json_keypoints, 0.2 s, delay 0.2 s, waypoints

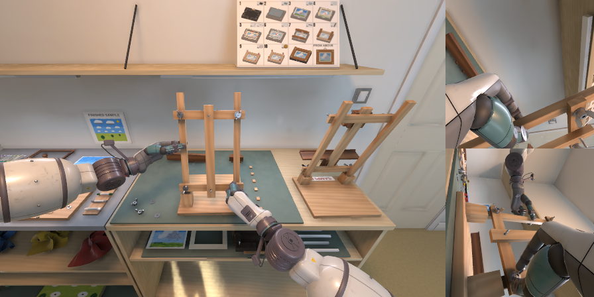R 721 -55 970, 97 2 -26, 15 77 62, 6, tips 19 39 153, 24 76 155, 9 55 93. L 801 155 1118, 6 -98 20, -96 0 27, 1, tips 22 -44 153, 24 -74 155, 9 -56 78. Base. Head 0 30. Camera 217 0 1443, 87 0 -50, 0 -100 0
{"right": {"points": [604.9, -57.9, 1000.7, 718.8, -65.1, 961.5, 722.7, -44.8, 977.8], "thumb": [19.0, 38.7, 153.4], "index": [23.5, 76.4, 155.2], "middle": [8.8, 54.5, 92.7]}, "left": {"points": [793.8, 272.3, 1094.3, 791.1, 154.9, 1121.2, 811.0, 155.0, 1115.7], "thumb": [21.5, -43.7, 153.2], "index": [23.9, -73.7, 154.6], "middle": [8.9, -55.9, 78.2]}, "base": [0.0, 0.0, 0.000], "head": [0.001, 0.525]}

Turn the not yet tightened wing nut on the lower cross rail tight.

{"right": {"points": [604.1, -58.0, 999.8, 718.8, -62.2, 963.1, 721.9, -48.1, 976.9], "thumb": [31.0, 45.7, 152.4], "index": [22.7, 73.2, 154.2], "middle": [8.8, 54.5, 92.8]}, "left": {"points": [793.9, 272.4, 1094.0, 791.6, 155.0, 1120.7, 810.9, 155.1, 1115.5], "thumb": [19.3, -66.7, 144.3], "index": [27.9, -51.3, 146.6], "middle": [8.8, -55.9, 78.1]}, "base": [0.4, 0.4, 0.000], "head": [-0.007, 0.531]}
